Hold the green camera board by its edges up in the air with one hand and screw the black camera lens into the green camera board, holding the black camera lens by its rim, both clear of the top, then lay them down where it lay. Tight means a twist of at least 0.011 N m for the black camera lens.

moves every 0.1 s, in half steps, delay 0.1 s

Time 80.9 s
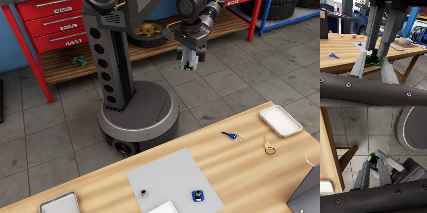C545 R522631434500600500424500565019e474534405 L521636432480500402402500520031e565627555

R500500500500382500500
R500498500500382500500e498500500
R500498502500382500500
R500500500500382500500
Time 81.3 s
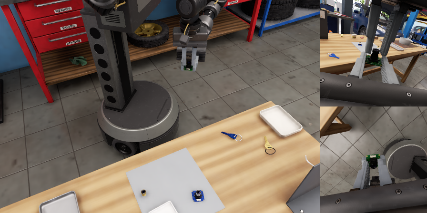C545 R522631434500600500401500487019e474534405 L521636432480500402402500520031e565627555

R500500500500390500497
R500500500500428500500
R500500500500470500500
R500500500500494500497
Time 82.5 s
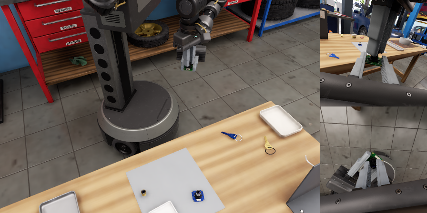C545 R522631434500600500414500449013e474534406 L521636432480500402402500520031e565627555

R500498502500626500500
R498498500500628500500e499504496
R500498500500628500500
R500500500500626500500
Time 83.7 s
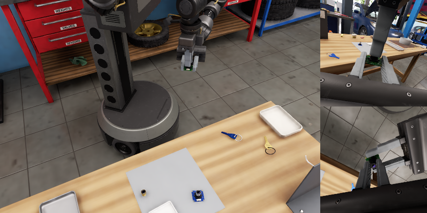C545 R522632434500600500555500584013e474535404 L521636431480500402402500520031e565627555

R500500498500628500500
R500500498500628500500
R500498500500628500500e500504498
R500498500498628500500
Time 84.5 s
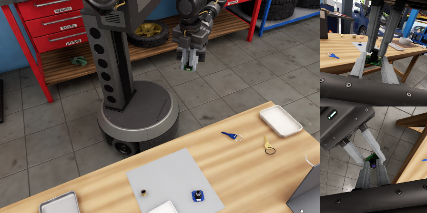C545 R522632434500600500569500428013e474536404 L521636432479500402402500521031e565627555

R500500500500628500500
R500498500500628500500
R500498500500620500500e500504498
R498498500500578500500
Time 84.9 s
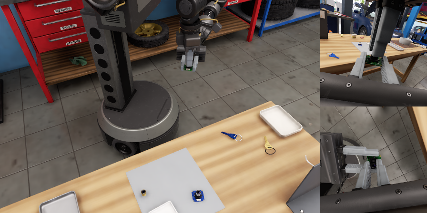C545 R522632434500600500487500401013e474537404 L521636431479500402402500521031e565627555

R500500500
hold
hold
hold
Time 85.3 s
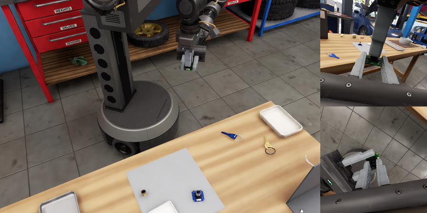C545 R522632434500600500464500407013e474537403 L521636432480500402402500520031e565627555

R498500500500500500506
hold
hold
hold
R500498500500474500500
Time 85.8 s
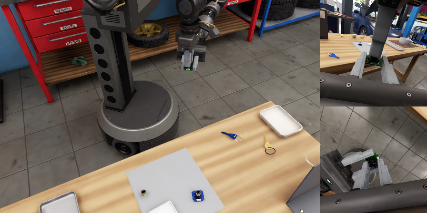C545 R522632434500600500464500407019e474537403 L521636432480500402402500520031e565627555

R500498500500430500500
R500500502500396500500
R502500502500386500500e502500500
R502500500500382500500
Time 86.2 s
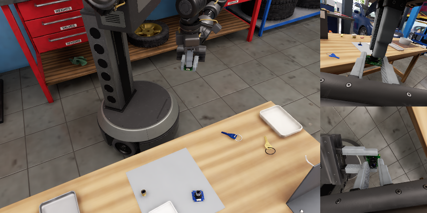C545 R522632434500600500524500403019e474536404 L521636432480500402402500520031e565627555

R500500500500380500500
R500500500500380500500
R500498502500382500500e500498500
R500498500500382500500
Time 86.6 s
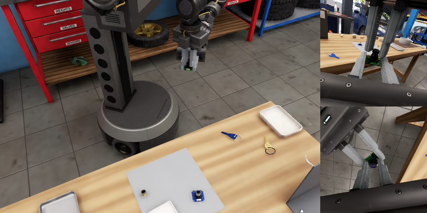C545 R522632434500600500589500453019e474536404 L521636432480500402402500520031e565627555

R500500500500382500500
R500500500498382500500e500498502
R500498502498382500500
R500500502500382500500
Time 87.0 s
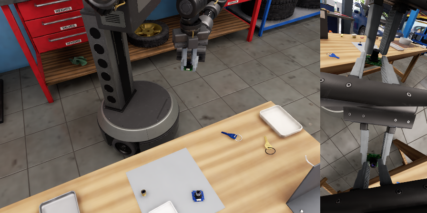C545 R522632434500600500594500534019e474536404 L521636432480500402402500520031e565627555

R500500500500382500500
R500500500500382500500e499502496
R500500500500380500500
R500500500500380500500
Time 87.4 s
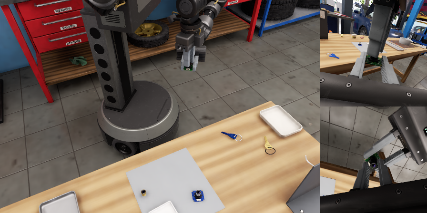C545 R522632434500600500538500593019e474535405 L521636432480500402402500520031e565627555

R500500500500382500500
R500498502500382500500
R500500500500380500500e498502498
R500500500500382500500
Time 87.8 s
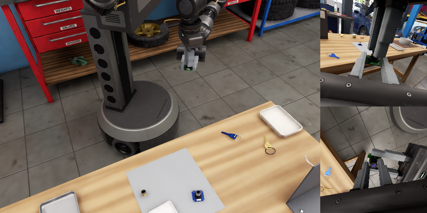C545 R522631434500600500457500590019e474534405 L521636432480500402402500520031e565627555

R500500500500382500500
R500498500500382500500
R500498500500382500500e498500500
R500500500500382500500
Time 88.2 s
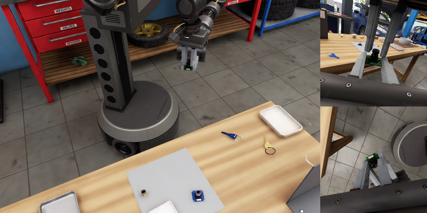C545 R522631434500600500404500529019e474534406 L521636432480500402402500520031e565627555

R500500500500382500500
R500500500500382500500e502498502
R500498502500380500500
R500500500500406500497
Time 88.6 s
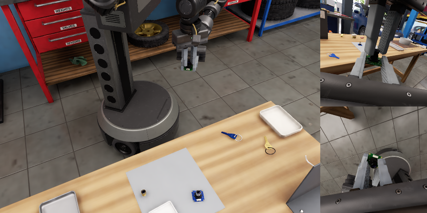C545 R522632434500600500415500448019e474533406 L521636432480500402402500520031e565627555

R500500500500452500500
hold
hold
R500500500500500500497
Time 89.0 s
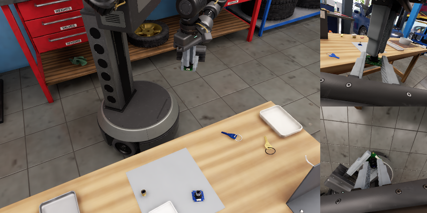C545 R522632434500600500428500431016e474533406 L521636432480500402402500520031e565627555

hold
R498500500500500500497
hold
R500500500500526502500
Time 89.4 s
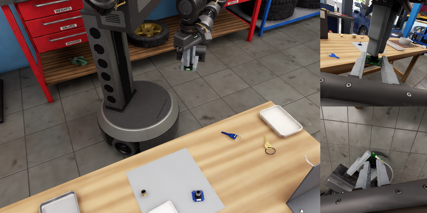C545 R522632434500600500428501431013e474533406 L521636432479500402402500521031e565627555

R500500500500570502500e503506496
R500500500500604500497
R500500500500616500500
R500500500500618500500
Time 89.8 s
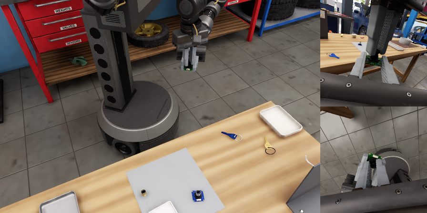C545 R522632434500600500401500486013e474534405 L521636431480500402402500520031e565627555

R500500502498618500500e501504496
R500500502498618500500
R500500500500618500500
R500500500500618500500
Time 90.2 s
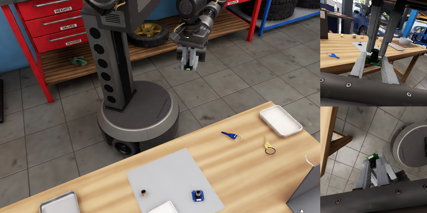C545 R522632434500600500423500564013e474534405 L522636432480500402402500520031e565627555

R500500500500618500500e499506496
R500500500500620500500
R500500500500618500500
R500500500498618500500
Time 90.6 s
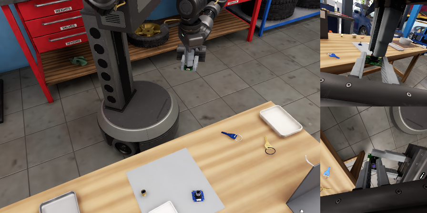C545 R522632434500600500496500600013e474535405 L522636431480500402402500520031e565627555

R500500500498618500500e501504496
R500500500500620500500
R500500500500618500500
R500500500498616500500
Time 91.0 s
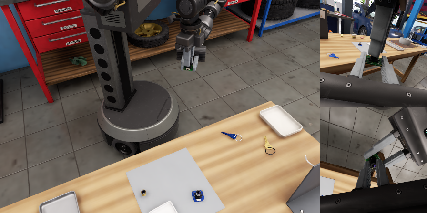C545 R522632434500600500571500570013e474535404 L521636431480500402402500520031e565627555

R500500500498618500500e501504496
R500500500500618500500
R500500498500618500500
R500500498500618500500
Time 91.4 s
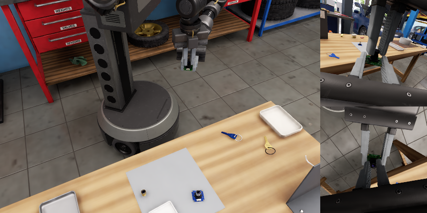C545 R522632434500600500600500495013e474536404 L521636431480500402402500520031e565627555

R500500500498618500500e501504496
R500500500500618500500
R500500500500618500500
R500500498500618500500
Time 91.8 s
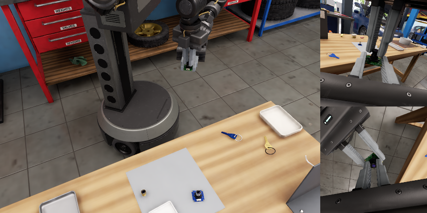C545 R522632434500600500563500422013e474536404 L521636431479500402402500521031e565627555

R500498500500618500500e500504498
R500498500500620500500
R500500500500618500500
R500500500500592500500
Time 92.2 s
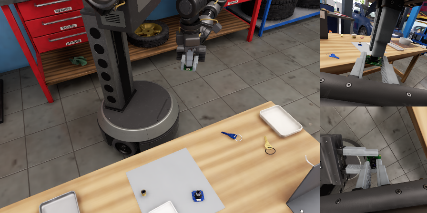C545 R522632434500600500485500401013e474536404 L521636431479500402402500521031e565627555

R500500500500548500500e500506498
R500500500500514500500
hold
hold
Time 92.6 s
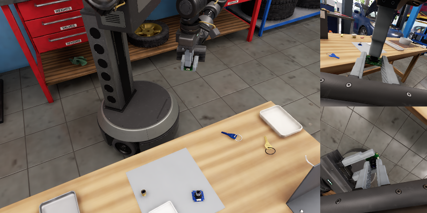C545 R522632434500600500464500407013e474537403 L521636431480500402402500520031e565627555

R498500500500500500506
hold
hold
hold
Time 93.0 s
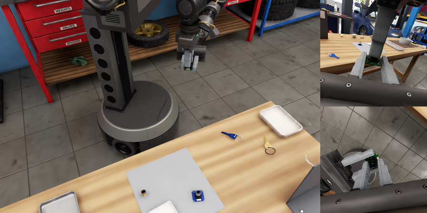C545 R522632434500600500464500407019e474537403 L521636432480500402402500520031e565627555

R500498502500492500500
R500498502500452500500
R500500500500410500500
R502500500500388500500e504498503
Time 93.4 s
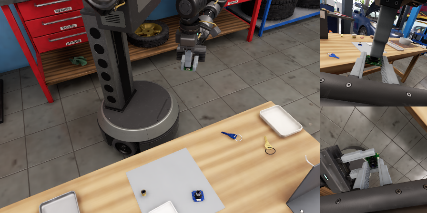C545 R522632434500600500494500400019e474537403 L521636432480500402402500520031e565627555

R502500500500384500500
R500500502498382500500
R500500502498380500500e500500498
R500498500500382500500
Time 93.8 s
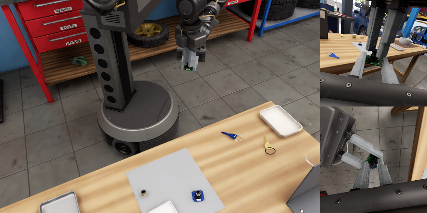C545 R522632434500600500570500428019e474536404 L521636432480500402402500520031e565627555

R500500500500382500500
R500500500500382500500
R500498502500380500500
R500498500500382500500e498500500
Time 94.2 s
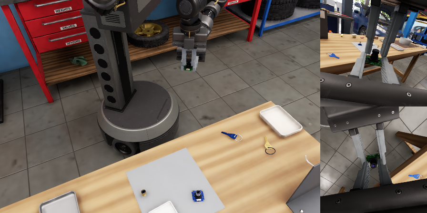C545 R522632434500600500600500503019e474535404 L521636432480500402402500520031e565627555

R500500500500382500500
R500500500500382500500
R500500500500382500500e500498500
R500500502500380500500
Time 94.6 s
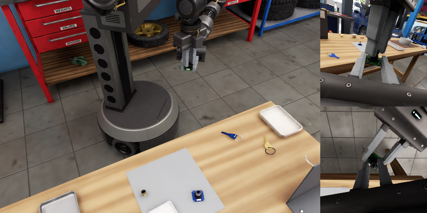C545 R522632434500600500564500577019e474535405 L521636432480500402402500520031e565627555

R500500500500382500500
R500498500500382500500e498498500
R500498500500384500500
R498500500500382500500
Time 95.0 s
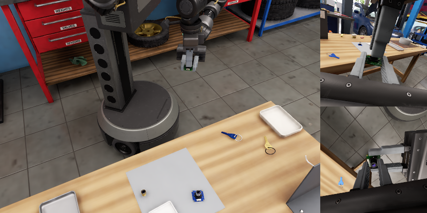C545 R522632434500600500487500599019e474535405 L521636432480500402402500520031e565627555

R500500500500382500500
R500500500500382500500e498502498
R500500500500382500500
R500500500500382500500
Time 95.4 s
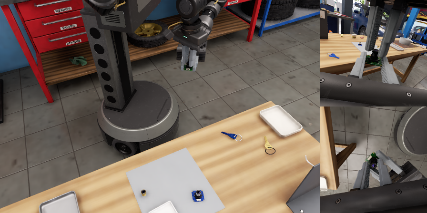C545 R522632434500600500417500556019e474534405 L521636432480500402402500520031e565627555

R500500500500384500500
R500498502500382500500e500500500
R500500502500382500500
R500500500500380500500
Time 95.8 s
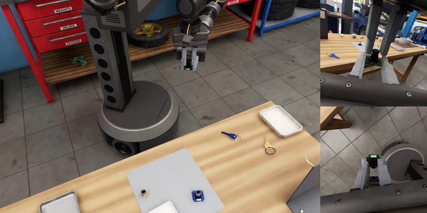C545 R522632434500600500403500477019e474534405 L521636432480500402402500520031e565627555

R500500500500390500497
R500498500500428500500
hold
R500500500500494500497
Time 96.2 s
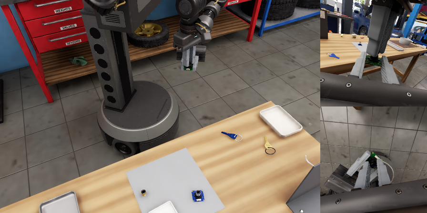C545 R522632434500600500428500431016e474533406 L521636432480500402402500520031e565627555

hold
R500500500500500502497
hold
R500500500500502500500
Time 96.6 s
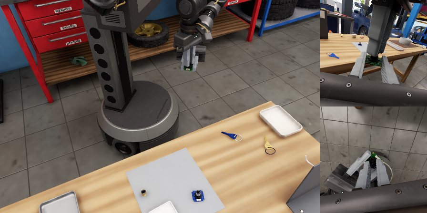C545 R522632434500600500428500431013e474533406 L521636432480500402402500520031e565627555

R500500500500510500500
R498500500500548500500e499506496
R500500500500592500500
R500500500500618500500
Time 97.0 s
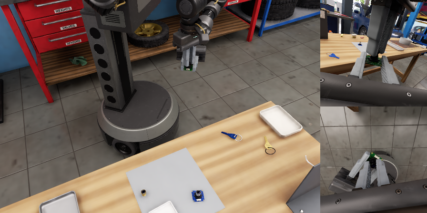C545 R522632434500600500410500457013e474534406 L521636432480500402402500520031e565627555

R500500500500622500500e501504496
R500500502500624500500
R500500500500624500500
R500500500500624500500e500504498
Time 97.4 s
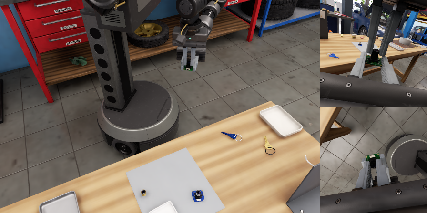C545 R522632434500600500409500542013e474534405 L521636432480500402402500520031e565627555

R500500500498622500500
R500500500500624500500
R500500500500626500500e500506498
R500500500500624500500
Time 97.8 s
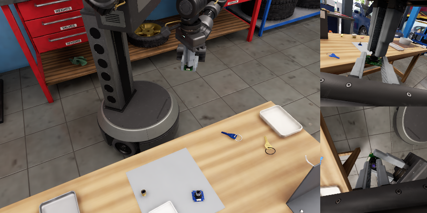C545 R522632434500600500474500596013e474535405 L522636432480500402402500520031e565627555

R500500500498622500500
R500500500498624500500e500502498
R500500500500624500500
R500500500500624500500
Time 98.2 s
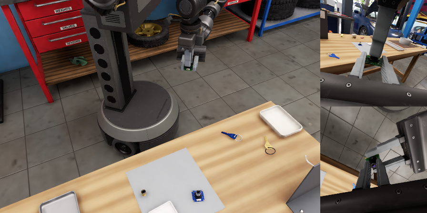C545 R522632434500600500556500583013e474535404 L521636432480500402402500520031e565627555

R500500500500624500500e502502498
R500500500498624500500
R500500500500624500500
R500500500500624500500e500506498
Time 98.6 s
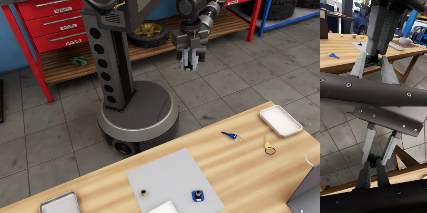C545 R522632434500600500600500510013e474535404 L521636431479500402402500521031e564627555

R500500500500624500500
R500500500500622500500
R500500500500624500500e500504498
R500500500500624500500
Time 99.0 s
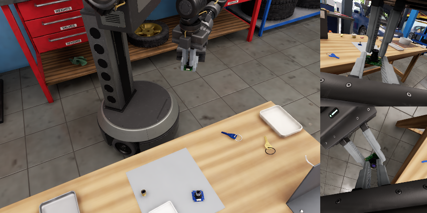C545 R522632434500600500571500430014e474536404 L521636432479500402402500521031e565627555

R500500500500624500500
R500500500500624500500e502504498
R500500500500616500500
R500500500500576500500
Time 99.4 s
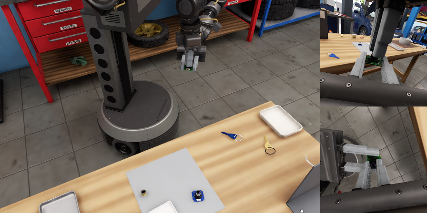C545 R522632434500600500495500400014e474537403 L521636432479500402402500521031e565627555

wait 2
R500500500500500500500
hold
L500500502500500500515
hold
